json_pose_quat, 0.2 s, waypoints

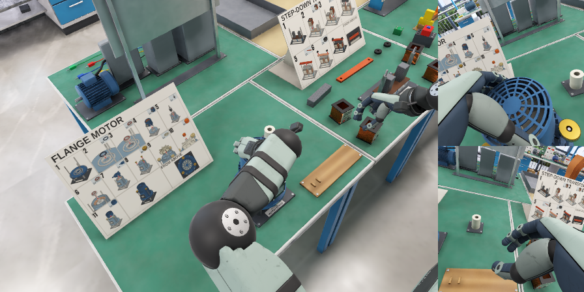R 429 -323 251, 23 44 -87, 88 -47 0, 25, tips 13 20 104, 20 58 106, 6 58 105, -8 34 55. L 565 -82 211, 9 -43 -90, -97 -25 2, 81, tips 16 19 100, 20 -96 100, 4 -95 104, -10 -92 101. Base. Camera 179 297 902, 53 -35 -77, -64 -76 -10
{"right": {"position": [0.429, -0.323, 0.251], "rotation": [0.134, -0.829, -0.496, -0.221], "gripper": 0.025, "thumb": [0.013, 0.020, 0.104], "index": [0.020, 0.058, 0.106], "middle": [0.006, 0.058, 0.105], "ring": [-0.008, 0.034, 0.055]}, "left": {"position": [0.565, -0.082, 0.211], "rotation": [0.148, 0.772, -0.594, 0.173], "gripper": 0.081, "thumb": [0.016, 0.019, 0.100], "index": [0.020, -0.096, 0.100], "middle": [0.004, -0.095, 0.104], "ring": [-0.010, -0.092, 0.101]}, "base": [0.000, 0.000, 0.000]}

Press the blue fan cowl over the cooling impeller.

{"right": {"position": [0.430, -0.324, 0.251]}, "left": {"position": [0.566, -0.083, 0.207], "rotation": [0.149, 0.773, -0.592, 0.171], "thumb": [0.014, 0.018, 0.100], "index": [0.019, -0.095, 0.100], "middle": [0.004, -0.096, 0.103], "ring": [-0.010, -0.093, 0.101]}}
